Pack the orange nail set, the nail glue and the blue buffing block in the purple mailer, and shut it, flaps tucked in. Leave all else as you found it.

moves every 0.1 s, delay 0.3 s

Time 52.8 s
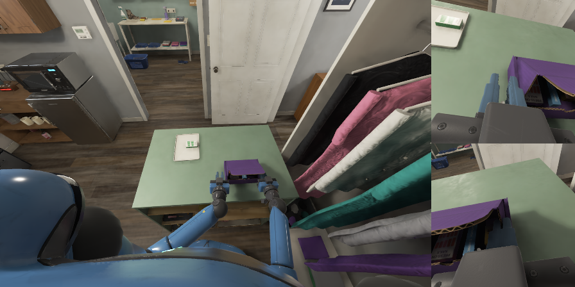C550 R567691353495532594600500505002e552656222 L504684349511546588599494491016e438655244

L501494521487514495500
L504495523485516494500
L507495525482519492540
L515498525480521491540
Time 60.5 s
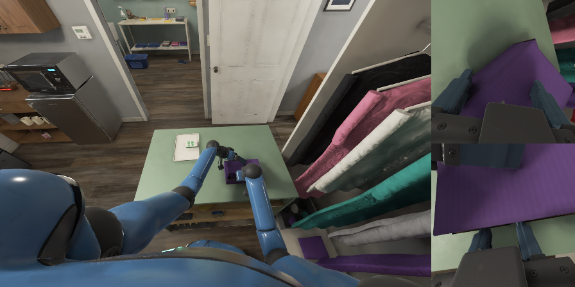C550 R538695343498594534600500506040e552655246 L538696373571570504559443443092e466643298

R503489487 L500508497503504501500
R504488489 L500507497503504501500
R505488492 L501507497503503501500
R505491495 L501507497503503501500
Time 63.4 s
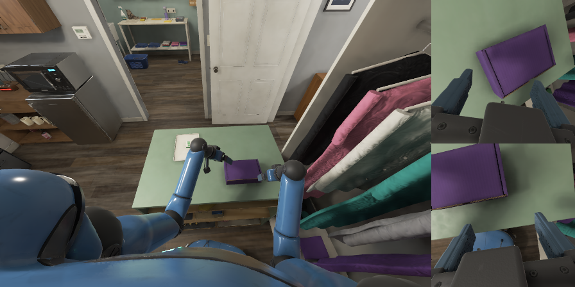C550 R568670332498594534600500506094e556656244 L509672359549584523582465454092e456653276

hold
hold
hold
hold
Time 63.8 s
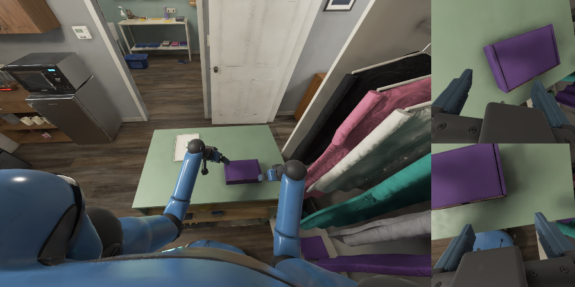C550 R568670332498594534600500506094e556655244 L507672358547585524583466456092e456654275

hold
hold
hold
hold
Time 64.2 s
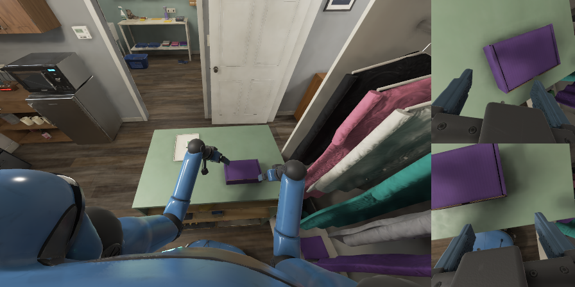C550 R568670332498594534600500505094e556655244 L507672358547585523583466456092e456654275

hold
hold
hold
hold
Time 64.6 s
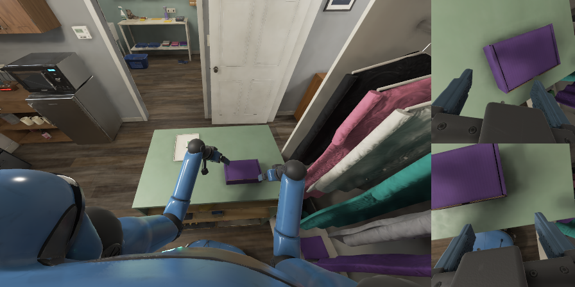C550 R568670332498594534600500505094e556655244 L507672358547585523583466456092e456654275

done
